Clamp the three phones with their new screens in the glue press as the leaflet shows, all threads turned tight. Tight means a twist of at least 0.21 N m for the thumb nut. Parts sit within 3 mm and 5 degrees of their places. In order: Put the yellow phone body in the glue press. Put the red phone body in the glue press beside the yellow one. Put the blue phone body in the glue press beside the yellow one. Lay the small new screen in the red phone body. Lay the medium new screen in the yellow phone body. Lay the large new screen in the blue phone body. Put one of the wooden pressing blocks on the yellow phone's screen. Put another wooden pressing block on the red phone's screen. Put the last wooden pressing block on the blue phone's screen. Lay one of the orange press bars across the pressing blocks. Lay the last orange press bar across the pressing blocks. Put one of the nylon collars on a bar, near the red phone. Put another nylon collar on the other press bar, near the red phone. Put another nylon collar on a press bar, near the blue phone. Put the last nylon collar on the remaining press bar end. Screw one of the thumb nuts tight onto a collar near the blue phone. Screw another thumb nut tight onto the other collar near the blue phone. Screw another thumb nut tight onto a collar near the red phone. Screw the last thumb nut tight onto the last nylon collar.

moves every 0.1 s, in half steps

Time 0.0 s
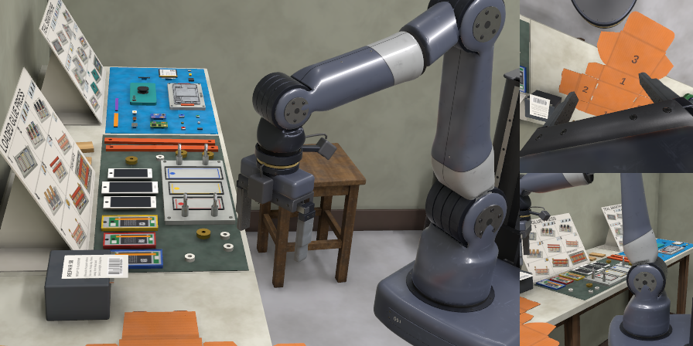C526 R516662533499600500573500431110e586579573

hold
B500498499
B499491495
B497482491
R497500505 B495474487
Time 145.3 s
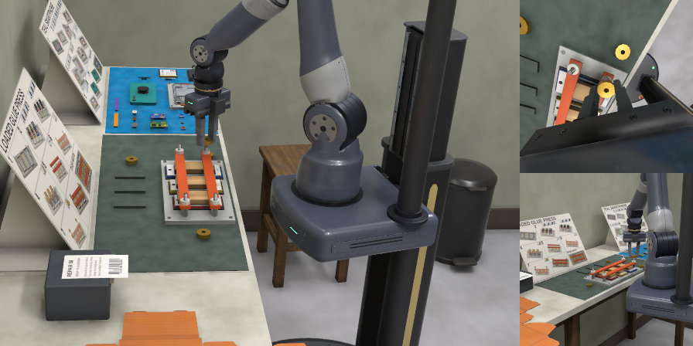C526 R481704717500600500567500574028e528581690

R500508500
hold
R500500500
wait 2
R500504500
R500510500
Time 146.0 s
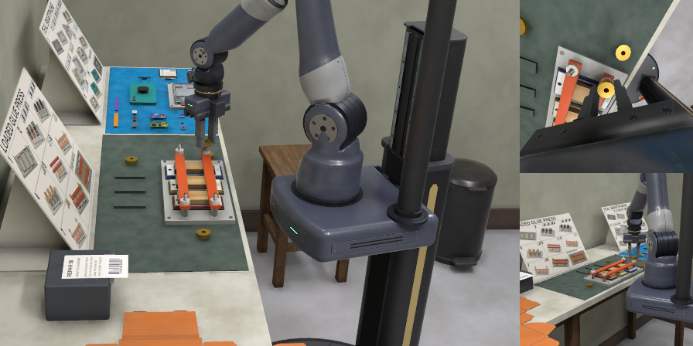C526 R481706717500600500567500574028e527581691

R500510500
R500504498500508500500
R500502498500548500500
R500502498500590500500
R500502498500610500500
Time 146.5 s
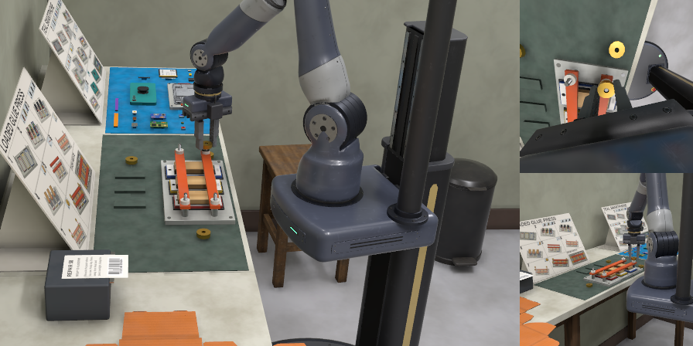C526 R481707717500600500588500547027e526582691

R500504498502616500500
R500504498502614500500
R500504498500614500500
R500504498500616500500
R500504498500614498500
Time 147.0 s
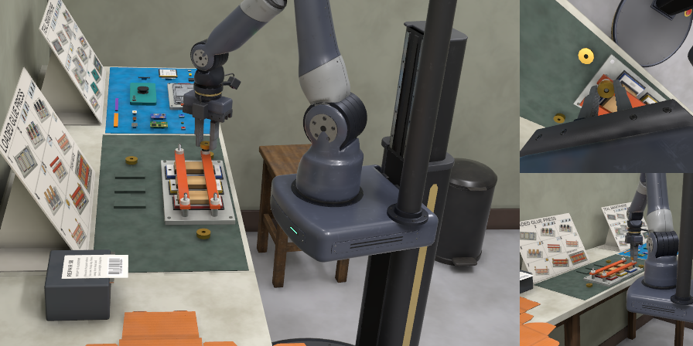C526 R482707717500600500583500445027e527582691

R500504498500614498500
R500504498500614500500
R500502498500614500500
R500502498502614498500
R500502498502616498500
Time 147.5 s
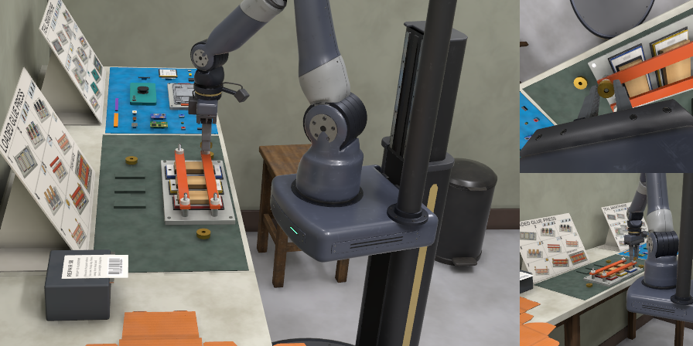C526 R482707717500600500491500400027e526582691

R500502498500614500500
R500502498502616500500
R500502498502614498500
R500502498500614500500
R500502498500614500500
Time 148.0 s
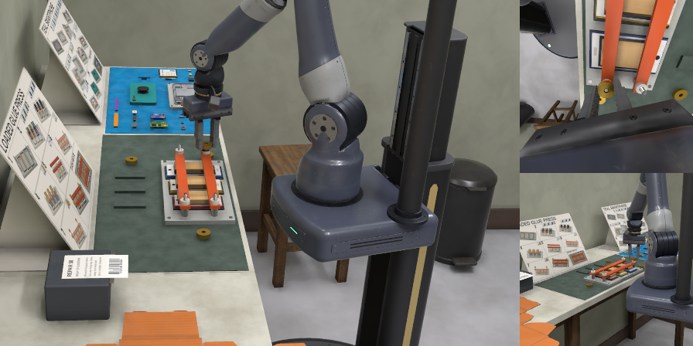C526 R481707717500600500409500459027e527582691

R500502498500616498500
R500502498500614498500
R500502498500616498500
R500502498500612498500
R500502498500614498500
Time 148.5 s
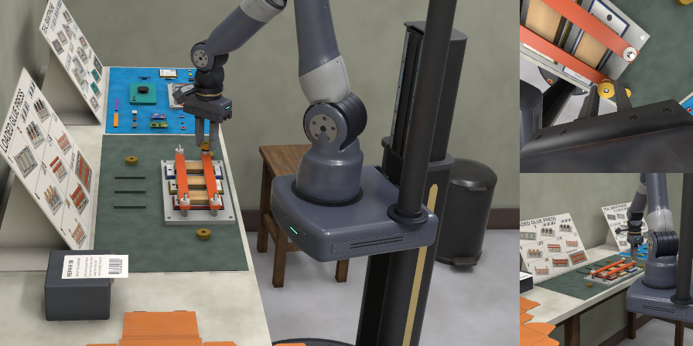C526 R481707717500600500422500562027e526582691

R500502498500614498500
R500502498500616498500
R500502498502612498500
R500502498502598498500
R500502498500580500510
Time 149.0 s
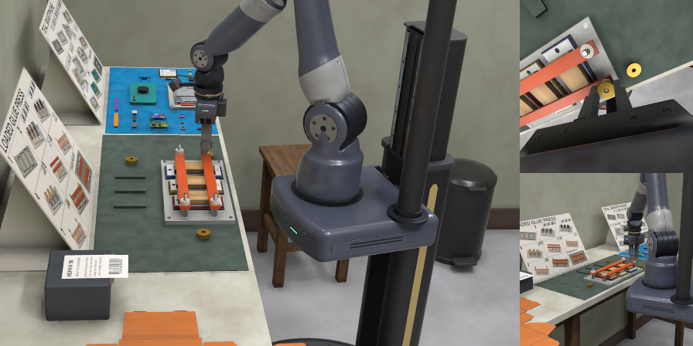C526 R481707717500600500512500599027e526582691

R500502498500546500509
R500498500500510498500
R500498500500454500500
R500498500500406500500
R502500500500388500500
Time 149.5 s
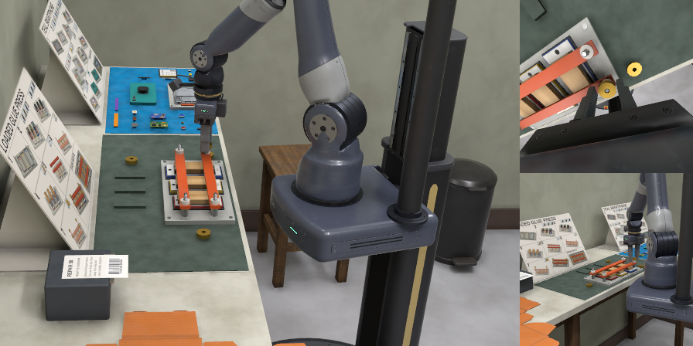C526 R481707717500600500496500600036e526582691

R500500500500386500500
R500500500498386500500
R500498500498382500500
R502498500498382502500
R502500500498384502500
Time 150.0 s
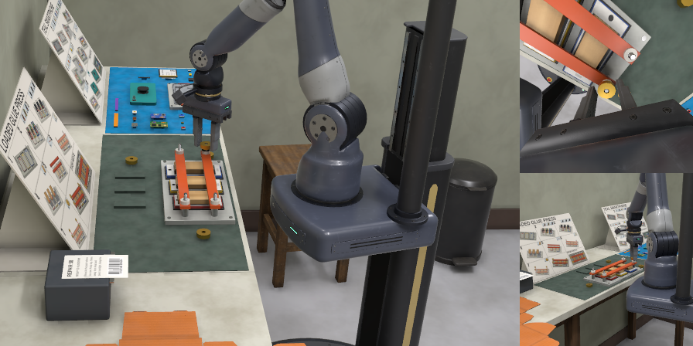C526 R481707717500600500409500542036e526582691

R500500500500382500500
R500500500500384500500
R500500500498384500500
R500500500498386500500
R500500500498384500500
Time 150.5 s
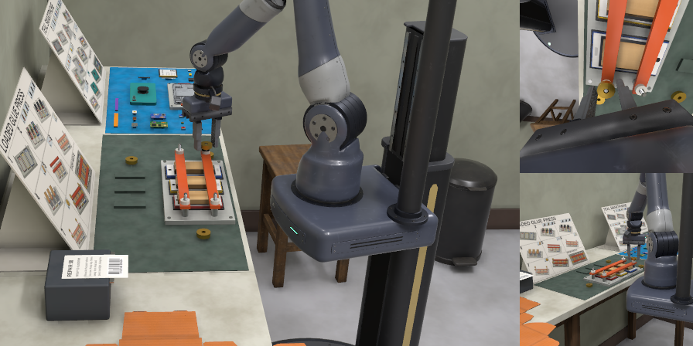C526 R481707717500600500422500438036e526582691

R500500500500382500500
R500500500500384502500
R500498500498384502500
R502498500498384500500
R502500500500384500500
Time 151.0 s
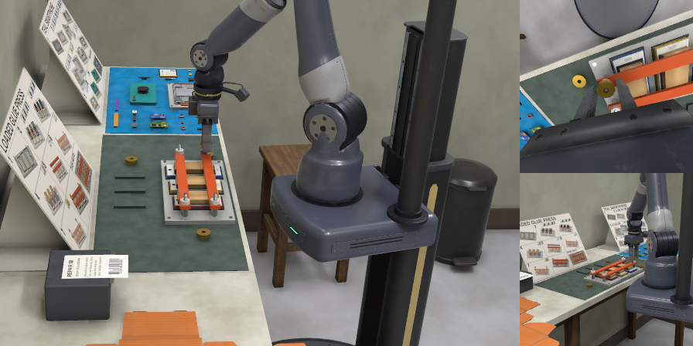C526 R481707717500600500521500402036e526582691

R500500500500384500500
R500500500500384500500
R500500500498386500500
R500500500498386500500
R500500500500384502500
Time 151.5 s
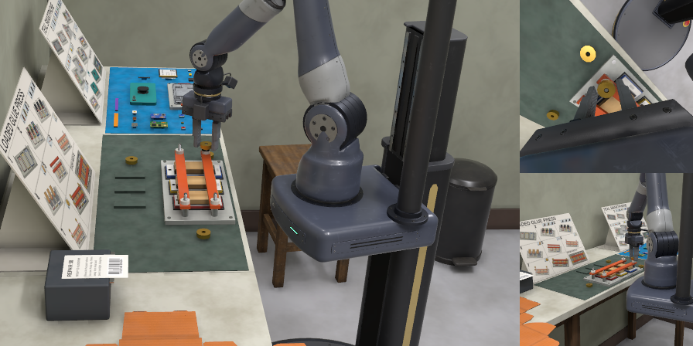C526 R481707717500600500597500474036e526582691

R500498500500386502500
R502498500500400500500
R500500500500420500480
R500500500500454500500
R500500500500482500500
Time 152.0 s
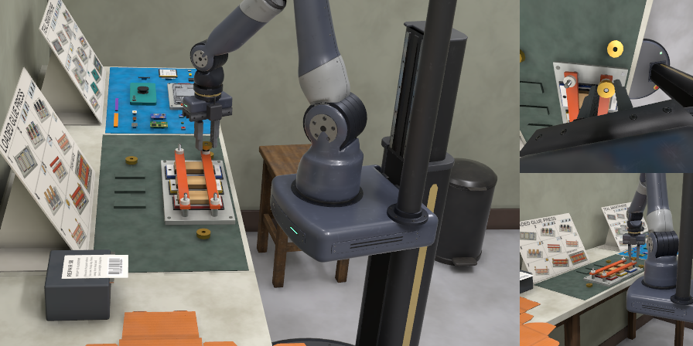C526 R482707717500600500585500553028e526582691

hold
hold
hold
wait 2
R500500500500550500500
R500500500500600500500
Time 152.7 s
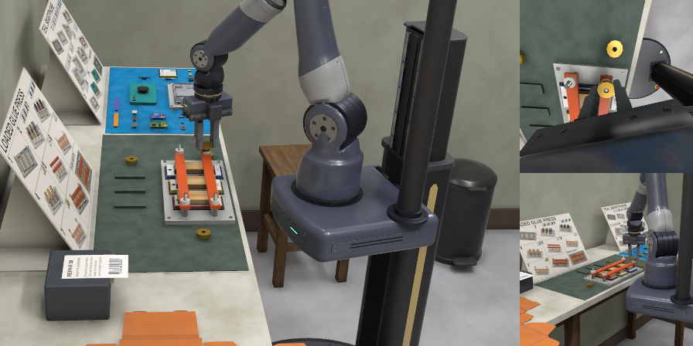C526 R482707717500600500591500541027e526582691

R500500500500614500500
R500500500500616500500
R500500500502616500500
R500500500502618498500
R500500500500614498500
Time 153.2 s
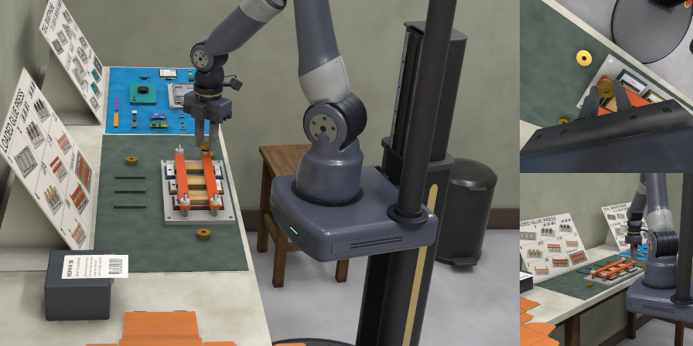C526 R481707717500600500578500438027e526582691

R500500500500618500500
R500500498500616498500
R500500498500616498500
R500500498502616500500
R500500498502616500500
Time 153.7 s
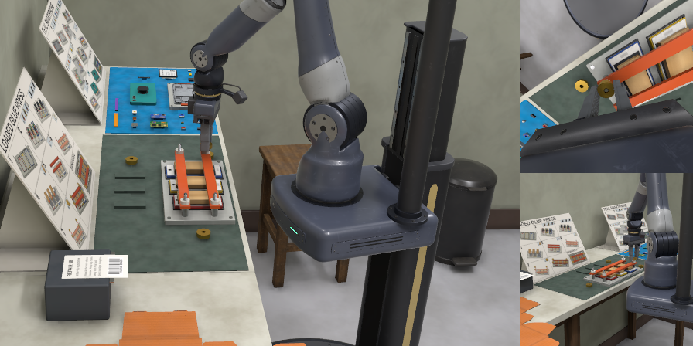C526 R481707717500600500478500402027e526582691

R500500498500616498500
R500500498500616498500
R500500498502616500500
R500500498502616500500
R500500498502616498500
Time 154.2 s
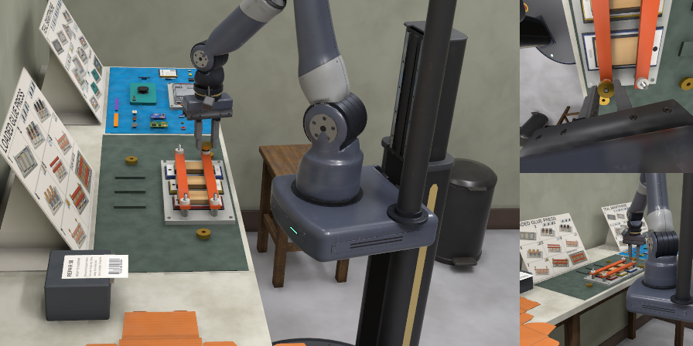C526 R481707717500600500403500475027e526582691

R500500498500616498500
R500500498500618498500
R500500498500618498500
R500500498500616498500
R500500498502616498500
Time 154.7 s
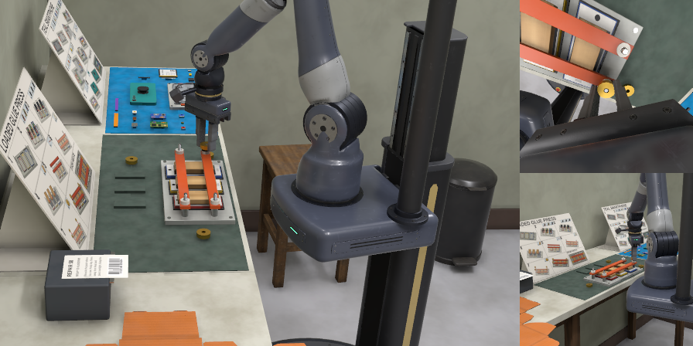C526 R482707717500600500434500575027e526582691

R500500498502618498500
R500500498500614498500
R500500498500600500500
R500500498500582500510
R500500498500546500509
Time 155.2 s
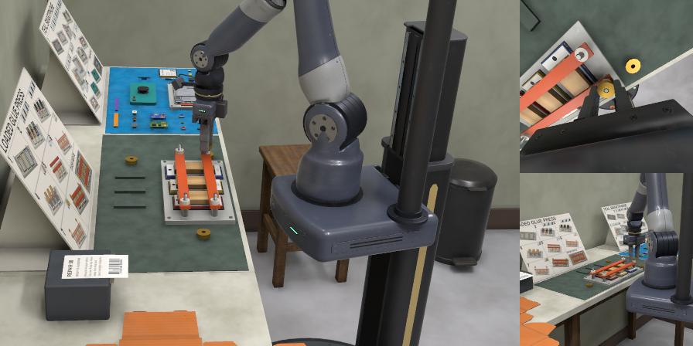C526 R482707717500600500525500597031e526582691

R500500500500516500500
hold
R500498500500492500500
R500498500500450500500
R500500500500406500500
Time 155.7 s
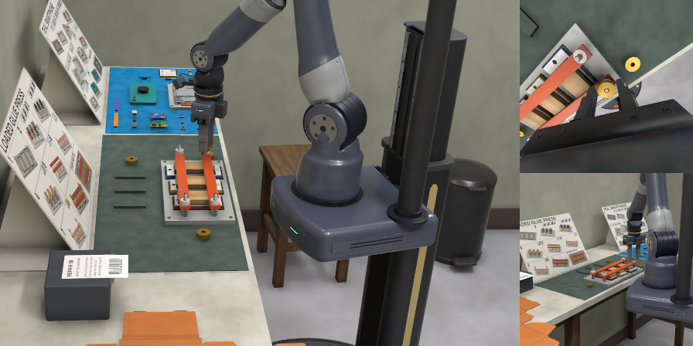C526 R481707717500600500517500599036e526582691

R500500500500388500500
R500500500500388500500
R500500500498384500500
R502500500498384500500
R502498500498384500500
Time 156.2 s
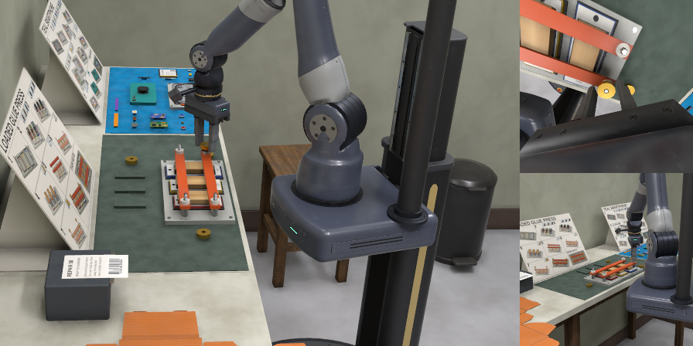C526 R481707717500600500420500561036e526582691

R500498500498386500500
R500500500500384502500
R500500500500384502500
R500500500498386500500
R500500500498382500500
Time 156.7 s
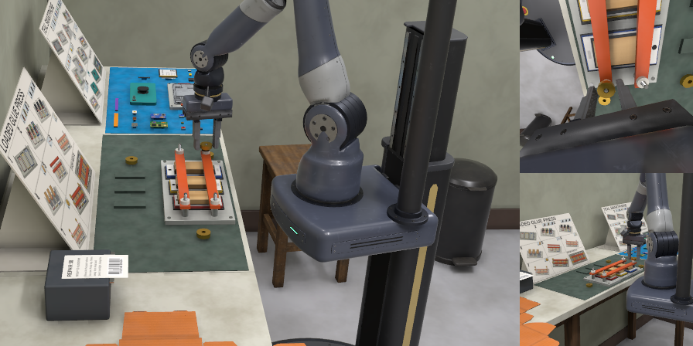C526 R481707717500600500409500458036e526582691

R500500500500384500500
R500498498500384500500
R500500498498384500500
R502500500498384500500
R502500500500384500500
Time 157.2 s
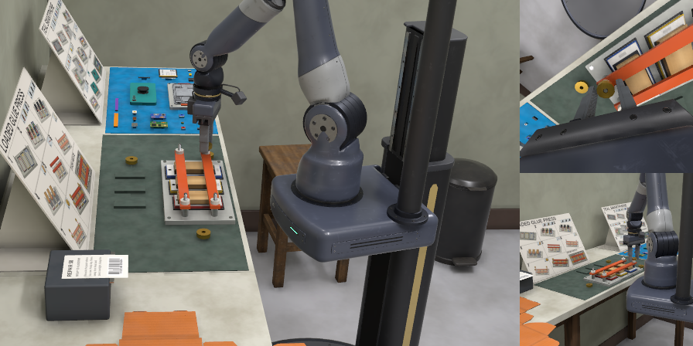C526 R481707717500600500497500400036e526582691

R500498500500384500500
R500500500498384500500
R500500500498386500500
R500500500498384502500
R500498500500386502500
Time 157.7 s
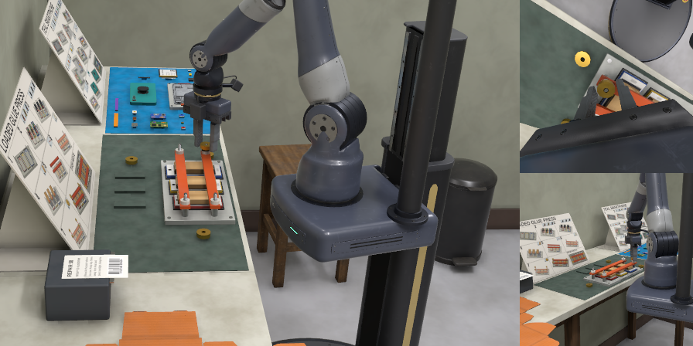C526 R481707717500600500587500452036e526582691

R502500500500384500500
R500500500500386500500
R500500500498400500500
R500498500498420500480
R500500500500454500500
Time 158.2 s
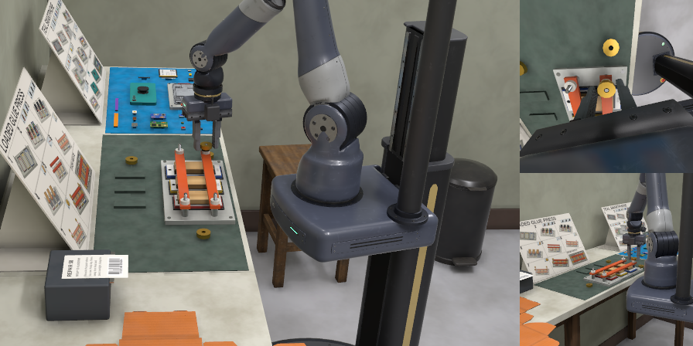C526 R481707717500600500590500544032e526582691

R500500500
hold
hold
hold
R500500500500550500500
R500500500500598500500
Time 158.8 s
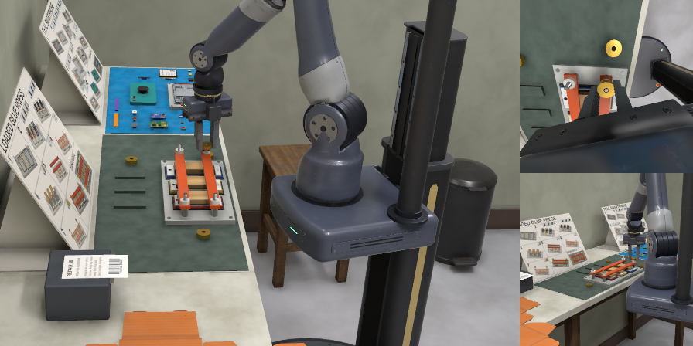C526 R482707717500600500593500538027e526582691

R500500500502616500500
R500500500502614500500
R500500500502616500500
R500500500502616498500
R500500500502616498500
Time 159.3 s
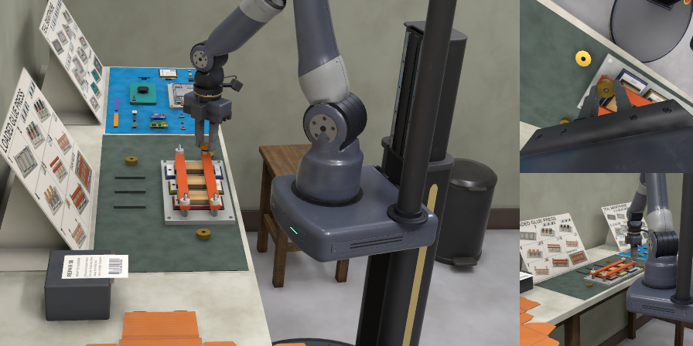C526 R481707717500600500576500435027e526582691

R500500500502616500500
R502500500500614500500
R502500500500618498500
R502500498502616498500
R502500498502616498500
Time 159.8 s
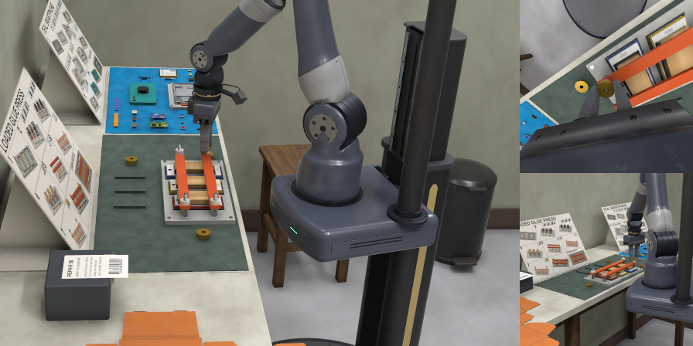C526 R481707717500600500477500403027e526582691

R502500498502616500500
R502500498502616500500
R500500498500616498500
R500500498500616498500
R500500498502616498500
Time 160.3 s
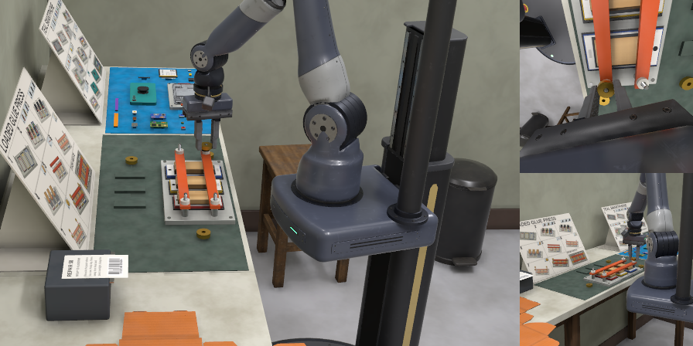C526 R481707717500600500406500465027e526582692

R500500498502618498500
R500500498500616498500
R500500498500616498500
R500500498500616498500
R500500498500618498500
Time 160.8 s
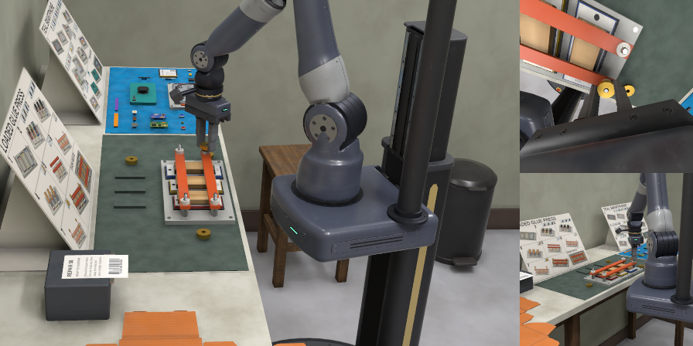C526 R482707717500600500435500576027e526582692

R500500498502616498500
R498500498502614498500
R498500498500600500500
R498500498500580500510
R498500498500546500509
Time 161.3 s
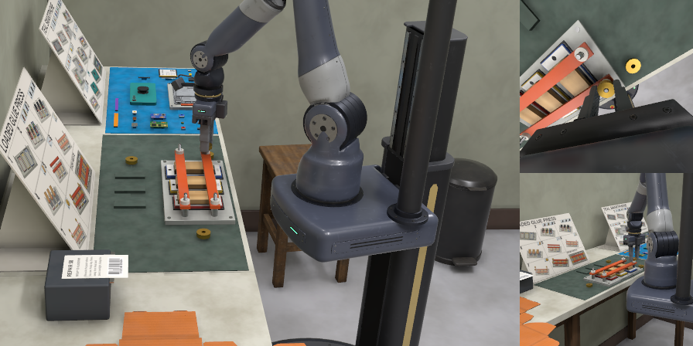C526 R482708717500600500525500597030e526582692

hold
hold
R502498500500492500500
R502498500500452500500
R500500500500408500500
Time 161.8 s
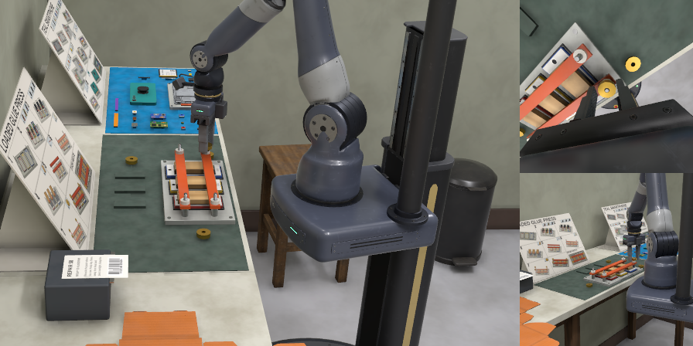C526 R482707717500600500517500599036e526582691

R500500500500388500500
R500500500498386502500
R500500500498382502500
R500500500500382500500
R500500500500384500500
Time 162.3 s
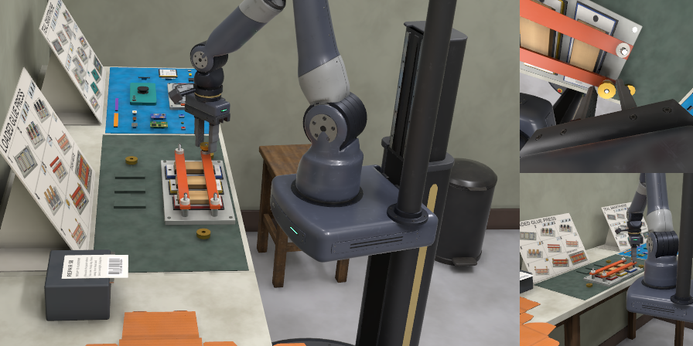C526 R481708717500600500421500561036e526582691

R500498500498384500500
R502498500498386500500
R500500500498384500500
R500500500498384500500
R500500500500382502500
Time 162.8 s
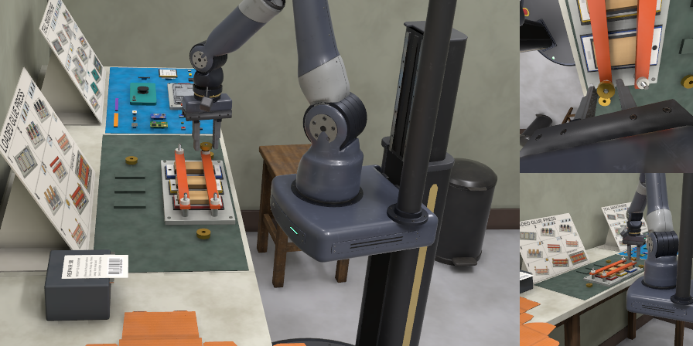C526 R481708717501600500409500458036e526582692

R502500500500384502500
R502500500498386500500
R500500500498386500500
R500498500500384500500
R500498500500384500500
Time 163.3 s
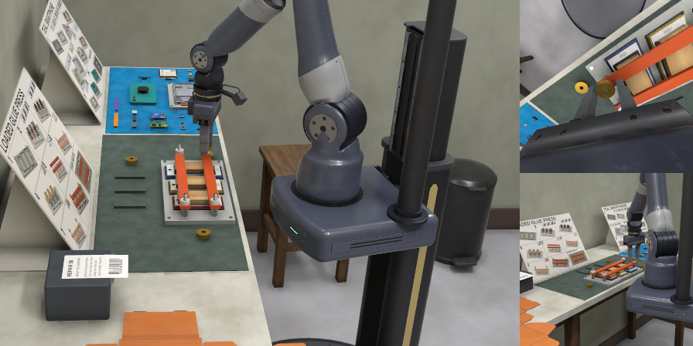C526 R481708717500600500497500400036e526582691

R500500500498386500500
R500500500498384500500
R500500500500382502500
R500500500500384502500
R502500500500386500500
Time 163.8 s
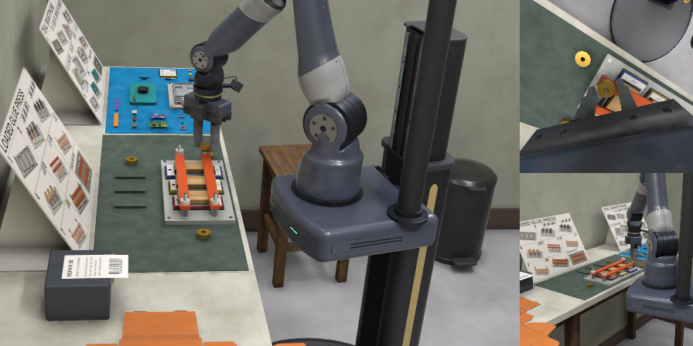C526 R481708717500600500582500443036e526582691

R500498500500386500500
R500498500498386500500
R500500500498398500500
R500500500500420500480
R500500500500454500500
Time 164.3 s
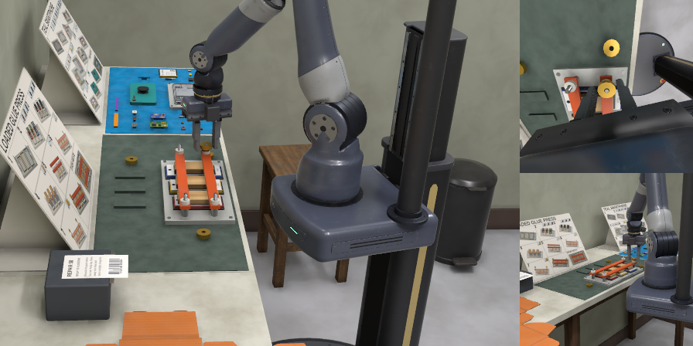C526 R481708717500600500592500539036e526582691

hold
hold
hold
hold
R500500500500548500500
R500500500500598500500
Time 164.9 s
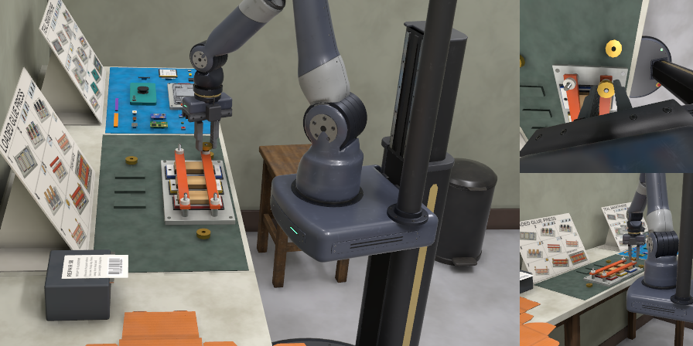C526 R482708717500600500593500538027e526582692

R500500500502616500500
R500500500502616500500
R500500500502614500500
R500500500502614500500
R500500500502616498500
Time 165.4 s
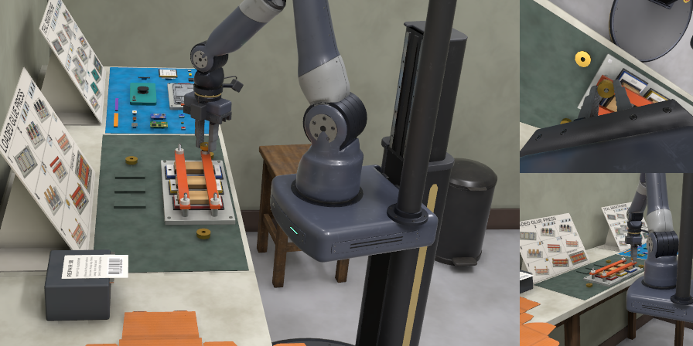C526 R481708717500600500582500443027e526582692

R500500500502614498500
R500500500502616498500
R500500498502616500500
R500500498502616500500
R500500498502616498500
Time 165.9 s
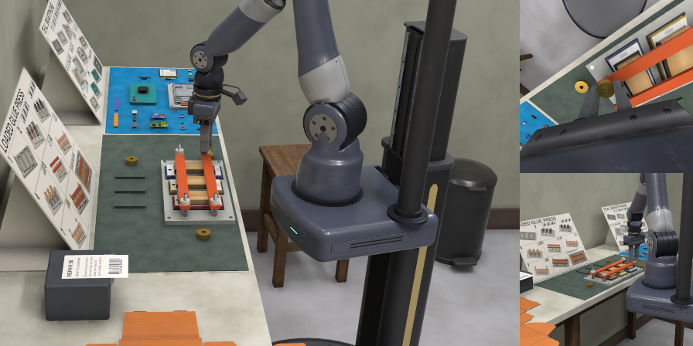C526 R481708717500600500477500403027e526582692

R500500498502616498500
R500500498502614500500
R500500498502614500500
R500500498502616498500
R500500498500614498500
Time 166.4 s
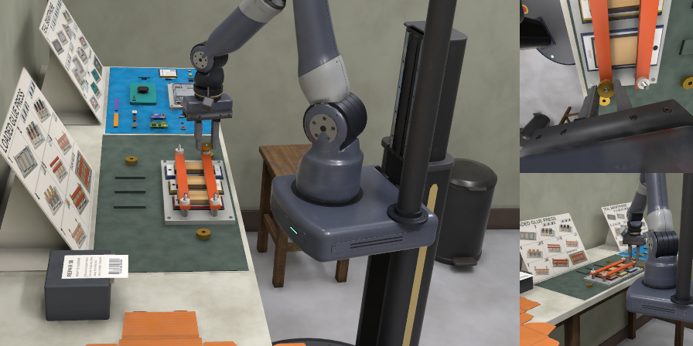C526 R481708717500600500406500466027e526582692

R500500498500614500500
R500500498500616498500
R500500498502616498500
R500500498502614498500
R500500498500616500500
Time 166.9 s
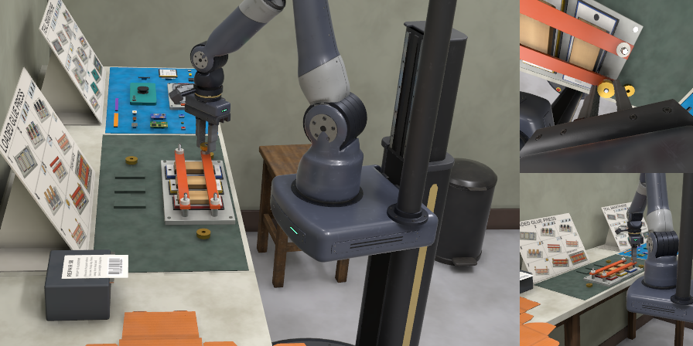C526 R482708717500600500435500576027e526582692

R500500498500614500500
R500500498500614500500
R500500498502600500500
R500500498502580498510
R500500498500546498509
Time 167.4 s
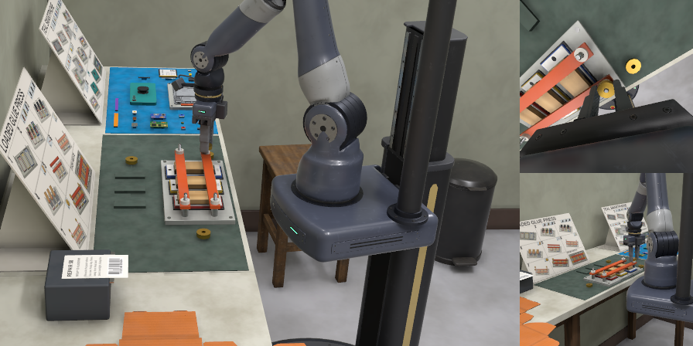C526 R482708717500600500519500598027e526582692

R500500500500516500500
hold
R500498500502492500500
R500498500500450500500
R500500500500404500500
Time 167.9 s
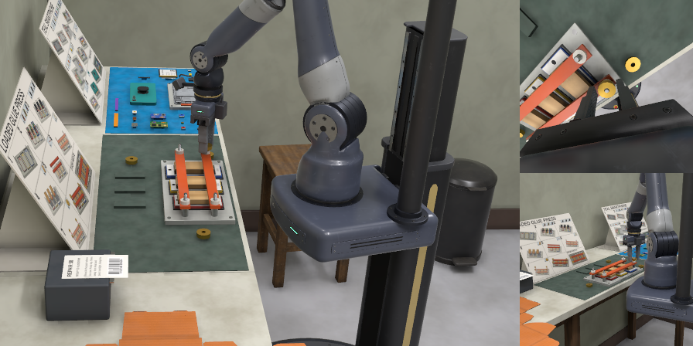C526 R481708717500600500517500599036e526582692

R500500500500386500500
R500500498498384500500
R500500500498382500500
R500500500498382500500
R502500500498382502500
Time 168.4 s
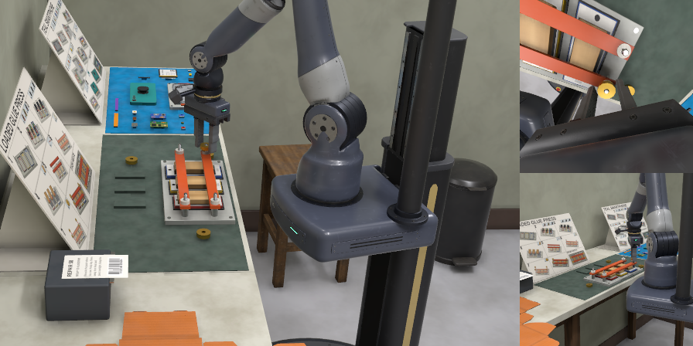C526 R481708717500600500419500559036e525582692

R502500500498382502500
R500498500500382500500
R500498500500382500500
R500500500498384500500
R500500500498386500500
